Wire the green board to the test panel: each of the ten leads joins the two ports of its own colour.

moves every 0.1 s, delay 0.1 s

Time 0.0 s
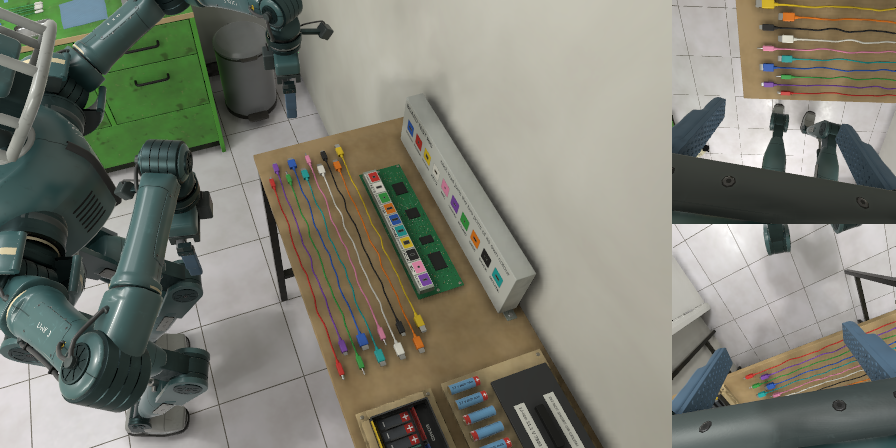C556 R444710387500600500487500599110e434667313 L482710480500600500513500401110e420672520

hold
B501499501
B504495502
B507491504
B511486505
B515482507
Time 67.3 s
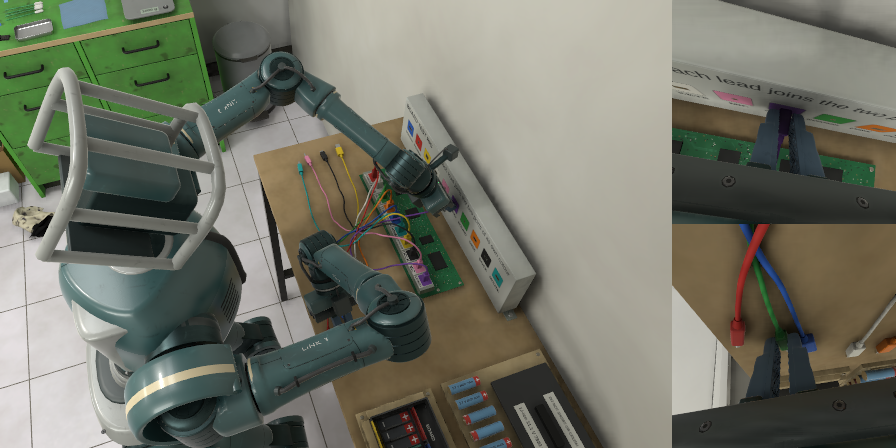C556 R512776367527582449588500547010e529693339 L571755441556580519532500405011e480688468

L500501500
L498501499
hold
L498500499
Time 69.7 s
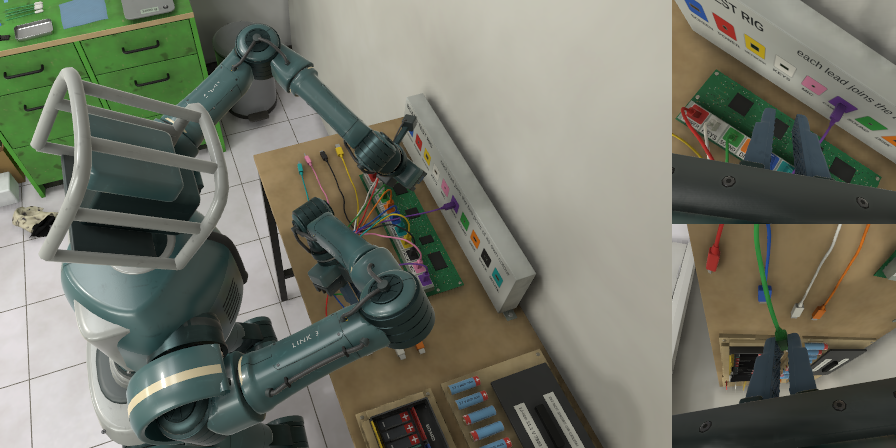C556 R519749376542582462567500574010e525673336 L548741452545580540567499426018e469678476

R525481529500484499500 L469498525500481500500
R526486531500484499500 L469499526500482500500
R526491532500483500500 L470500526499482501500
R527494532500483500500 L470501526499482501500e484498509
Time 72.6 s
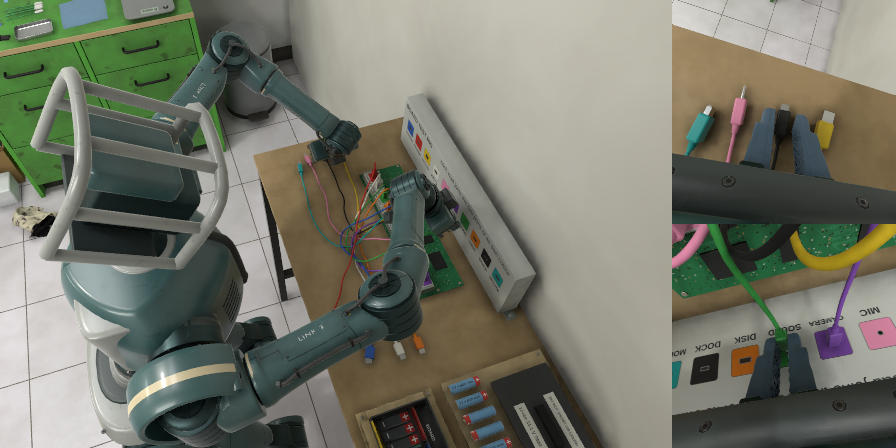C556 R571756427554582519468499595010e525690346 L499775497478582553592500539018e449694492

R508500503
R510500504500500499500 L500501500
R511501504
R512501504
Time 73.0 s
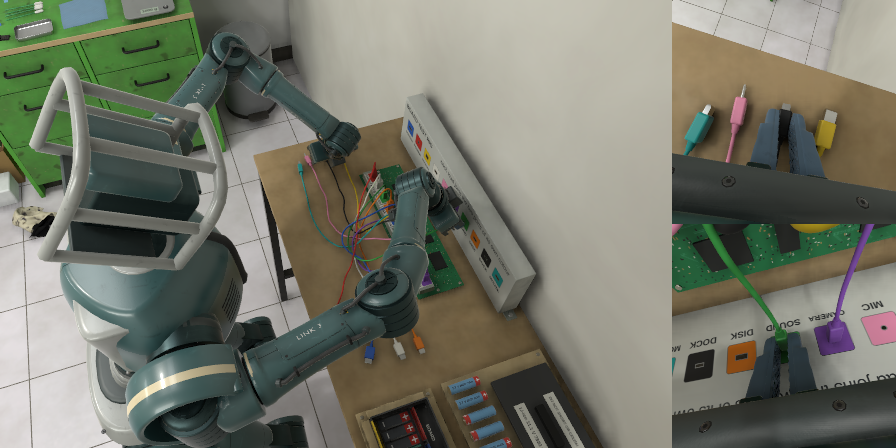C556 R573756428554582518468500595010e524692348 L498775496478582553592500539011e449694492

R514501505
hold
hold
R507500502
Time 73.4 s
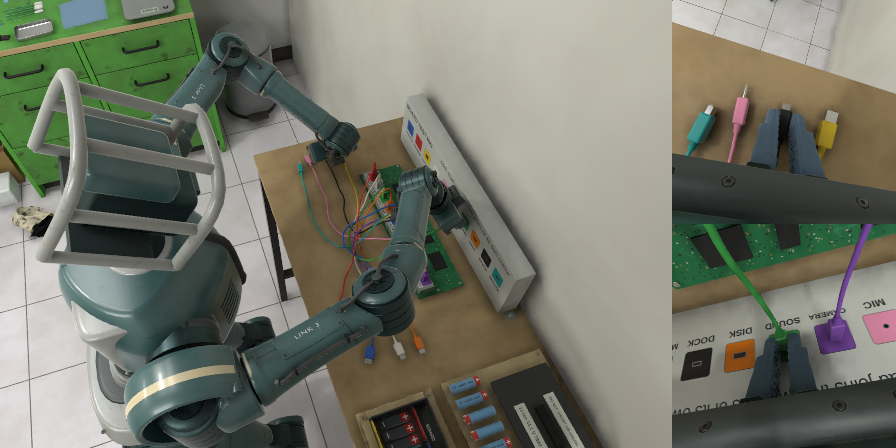C556 R574756428553583517468500595010e524693349 L498775496478582553592499539011e449694491

R503500501
R500500500
R498500500
hold
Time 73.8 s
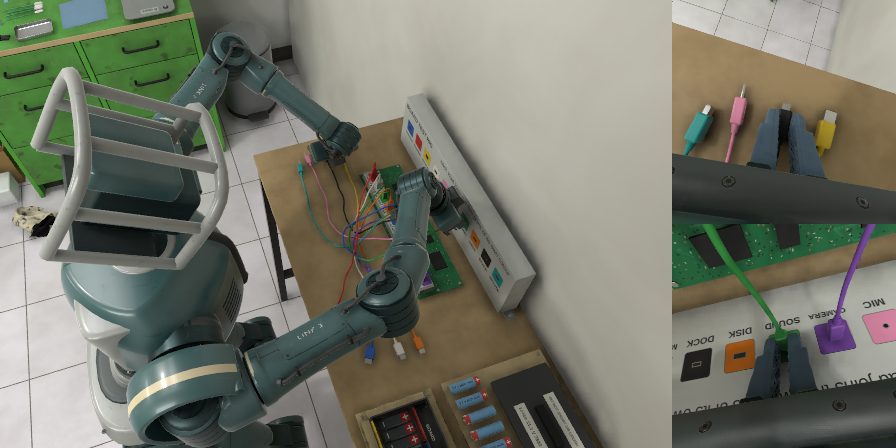C556 R574756428555582519468500595010e524692348 L498775497478582553592500539011e449694492

hold
R498500500500500500510
hold
hold
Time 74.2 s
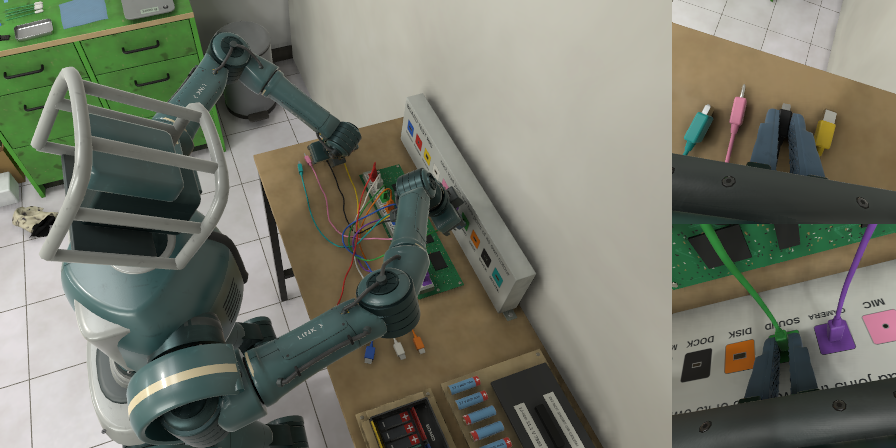C556 R574757428555581519468500595016e524692348 L499775497478582553592500539011e449694492

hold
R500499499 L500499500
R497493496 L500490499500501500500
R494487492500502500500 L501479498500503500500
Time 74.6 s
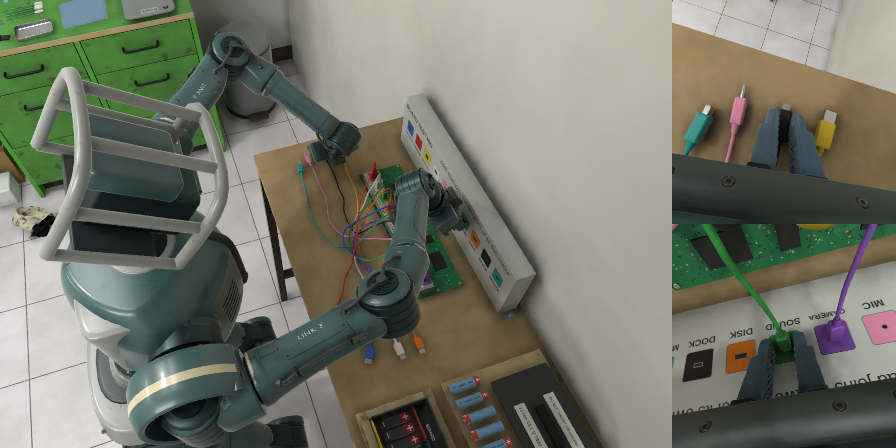C556 R573756428555581519468500595020e525691347 L498775497478582553592500539011e449694492

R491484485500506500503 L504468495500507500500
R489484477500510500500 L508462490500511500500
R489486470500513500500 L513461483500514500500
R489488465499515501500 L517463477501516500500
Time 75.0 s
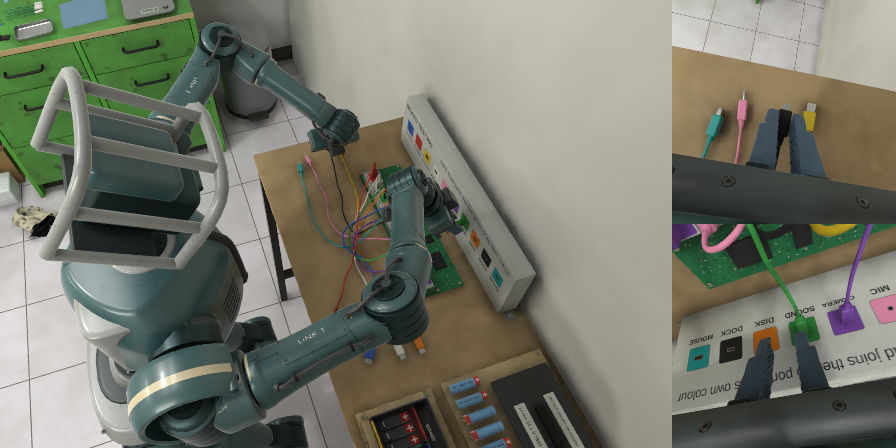C556 R569749420557581513479499598023e526685342 L501760493486582555596499526012e446689492

R489490464499515501500 L522467471501516500500e513482492
R489492463500515500500 L525473467500516501500e519482489
R490494462500515500500 L527479464500516501500
R491495462500515500500 L529483463500516500500
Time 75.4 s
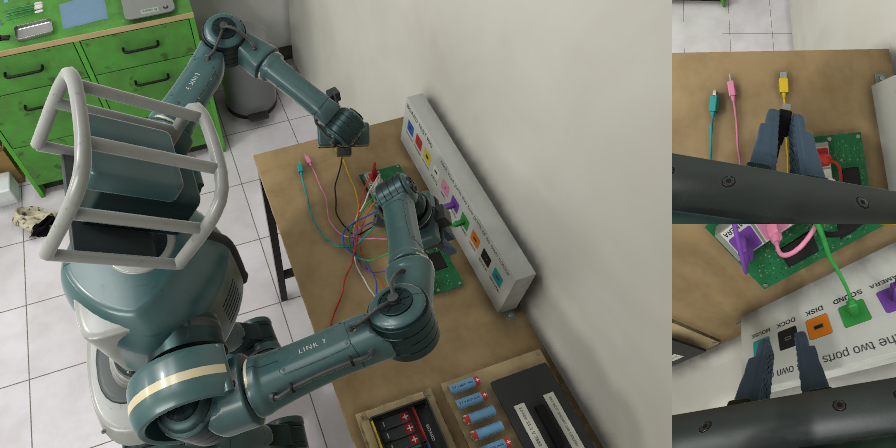C556 R564745403558581500501499600023e528678333 L511747479499582557600500501011e451682489

R491496462500516500500 L529487462500516500500
R490496462500516501500 L530490461500517500500
R491496462499515501500 L530493460500517500500
R492497462499515500500 L530495461499516500500
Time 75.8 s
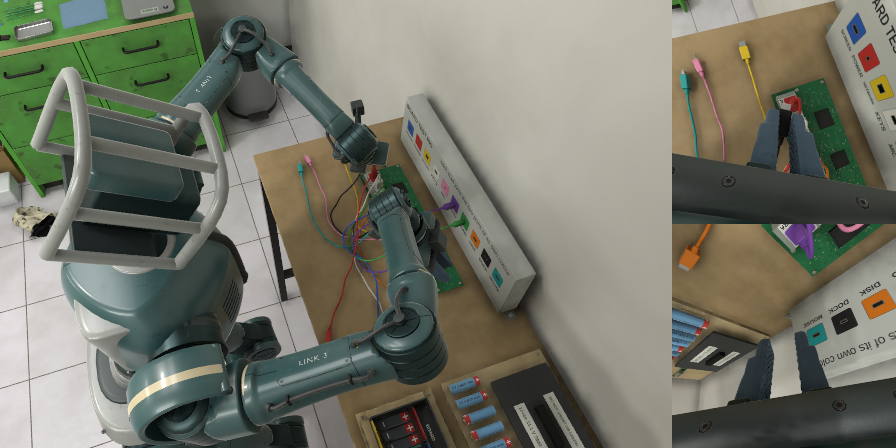C556 R559742387556582486525499597023e529674324 L524741462514582556597500476011e462678482

R491498462500515500500 L530497461499516499500
R491498462500515500500 L530498460500516499500e524496477
R492499461500515501500 L530499460500516500500e524497475
R492499461500515501500e498494478 L531500460500517500500e522499476
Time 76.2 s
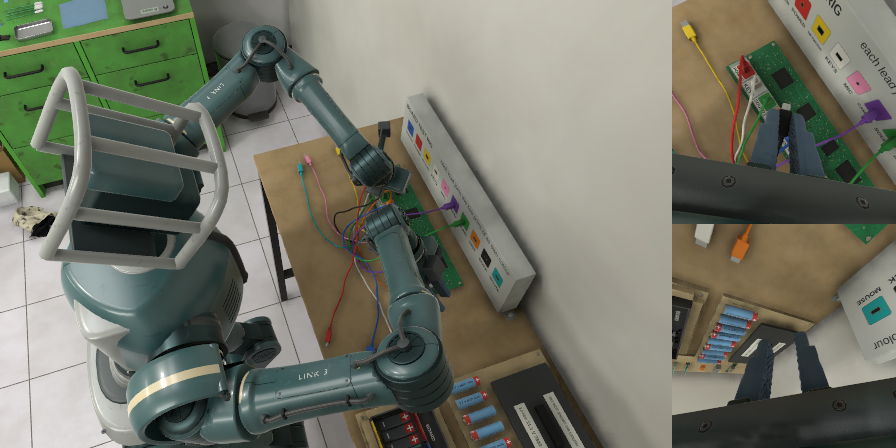C556 R555741369551582474546499589023e529671314 L537740444527582551588500453011e473676472

R492499462499515500500 L531500460500517500500
R491499462499515500500 L530500460500516499500
R492499462500515500500 L530502460499516499500
R492499462500515500500 L530503461500517500500
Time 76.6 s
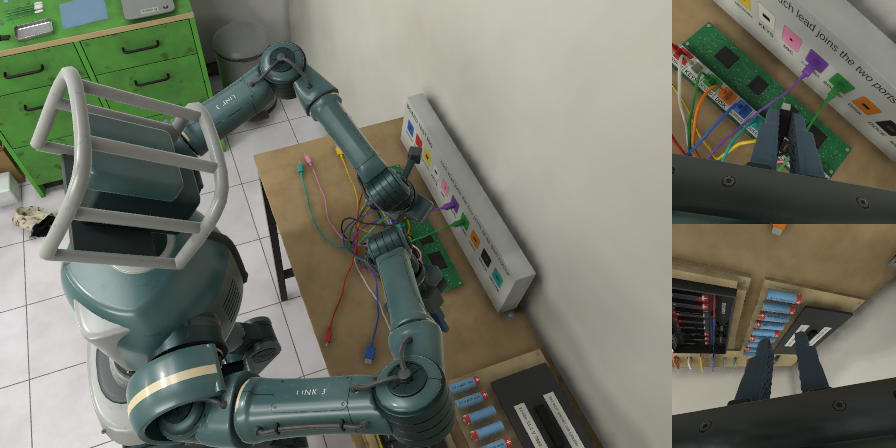C556 R551741352544582463565500576023e528670304 L551740426539582542574500432011e483677460

R492500461500515501500 L530503461500517500500
R492500461500515501500 L530505461500516499500
R492500462500515500500 L530510462500516499500
R492500462499515500500 L528517466500516500500
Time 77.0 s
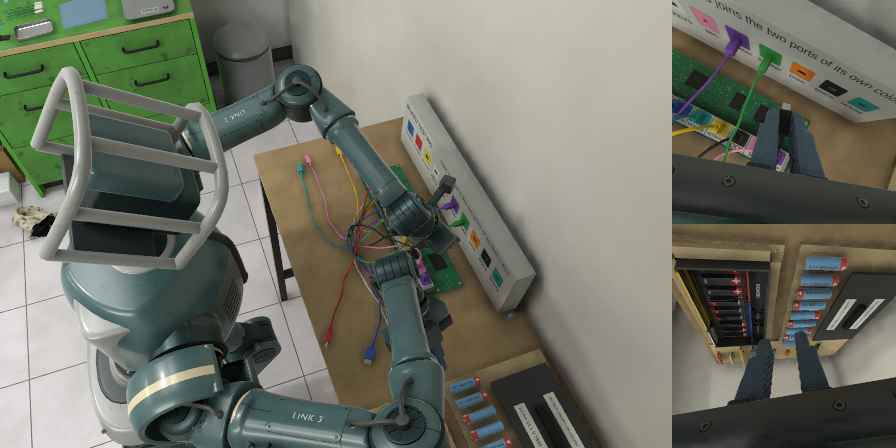C556 R547741335534582454581500558023e526670291 L564742408548582532554500416011e490680449

R493500462499515500500 L521525480499515500500
R493500463500514500500e488502472 L513531494499513500500
R493500467500513500500 L512526503500509499500
R494500473500511500500 L514515506500505499500
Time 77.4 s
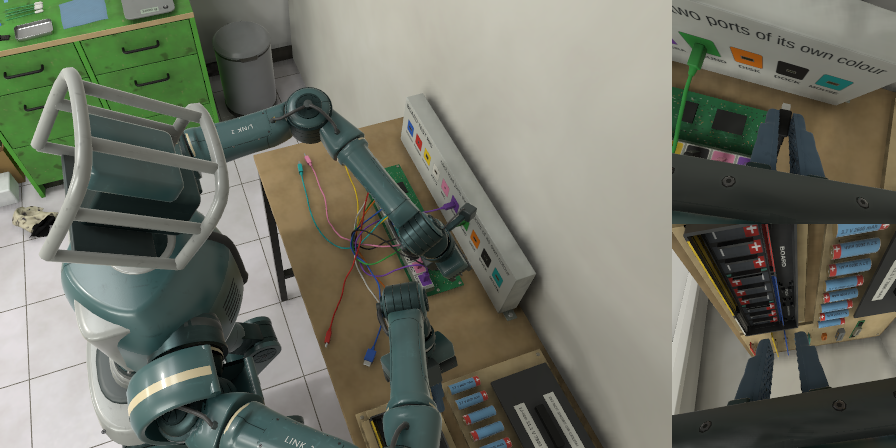C556 R544741318523582447592499539023e521672278 L572753401553582520535500406011e494688443

R497501484500506501500 L509506504500502500500
hold
R500499500499500500500 L500500500
hold
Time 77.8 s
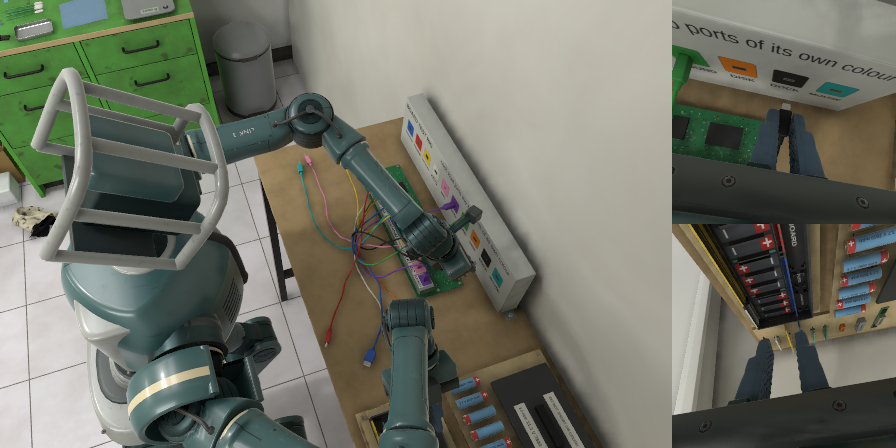C556 R542741313518582446595500532023e518673272 L576756402554582519532500405011e494691442

L501500501
L506499504499501501500
L512499506499501502500
L511499505499500502500
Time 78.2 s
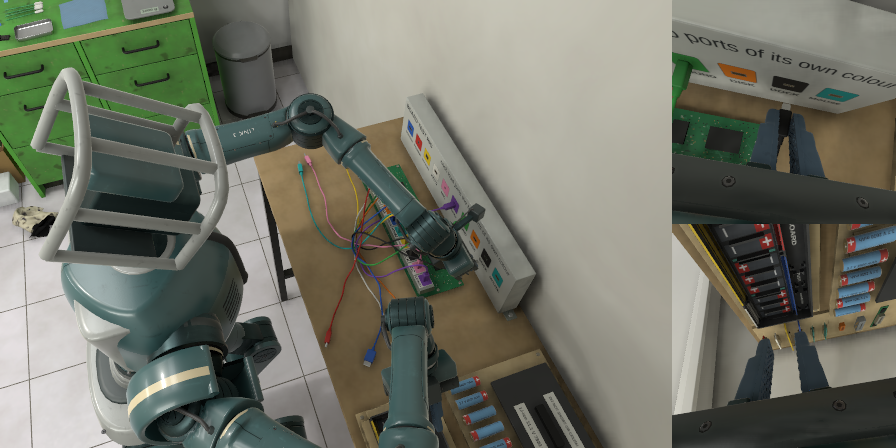C556 R542741313518582445595500532023e519673272 L578756403554582518532500405011e494691442

L508500503
L506500503
L506500502
L508499503
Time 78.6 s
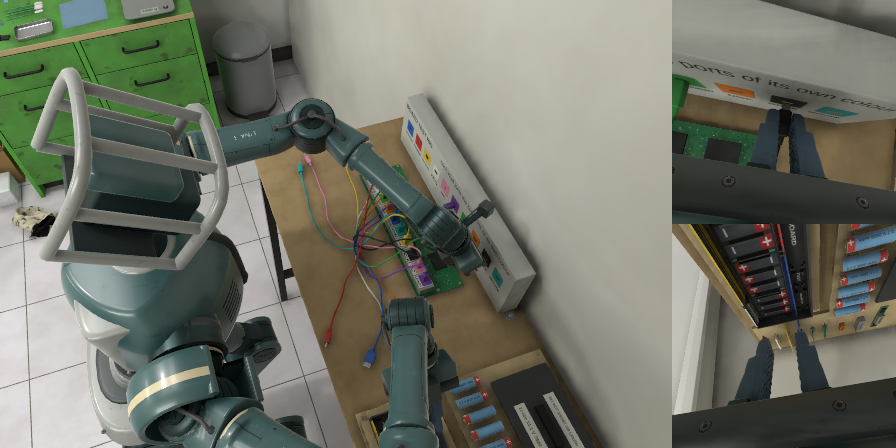C556 R542741313518582445595500532023e519673272 L581755405553583517532500405011e495693440

L510500504
L512500505
L514500505
L511500504
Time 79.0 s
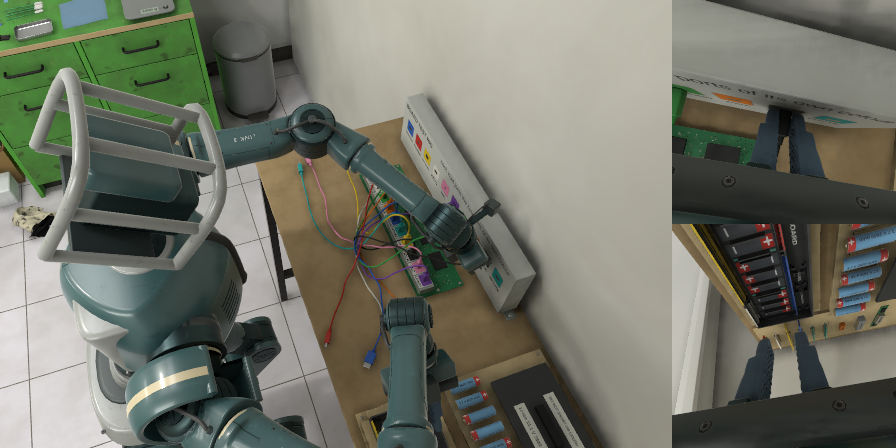C556 R542741313518582445595500532023e519673272 L583755405551584517532500405011e495694438

hold
R502502500 L507500503
L503500502
L500500500
